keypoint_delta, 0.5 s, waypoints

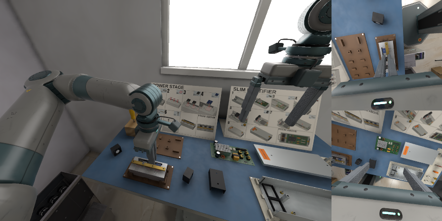R 320 209 285, 0 100 0, 99 0 -15, 128. L -52 388 268, 0 100 1, -24 1 -97, 8. Base. Camera 482, 0 52 85, 100 0 0

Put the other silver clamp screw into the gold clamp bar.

R500500500500501500500500500 L499506496501500506497500490 B500500500
